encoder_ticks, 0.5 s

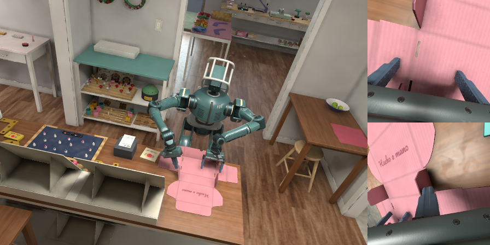R joints 102 34 -99 65 -65 67 -143, 632 -163 64, 25 43 -87, -11 -88 -47, 0. L joints 113 17 -116 86 -81 67 -115, 547 59 17, 28 0 -96, -1 -100 0, 110. Torso joints 242. Base. Camera 1759 -166 1233, -80 0 -59, -12 98 16
3203,2435,927,2786,1309,2807,422,0,3335,2245,730,3027,1126,2807,738,110,242,0,0,2048

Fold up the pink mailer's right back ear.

3192,2359,896,2782,1305,2748,480,0,3320,2246,727,3024,1126,2795,733,110,240,0,0,2048
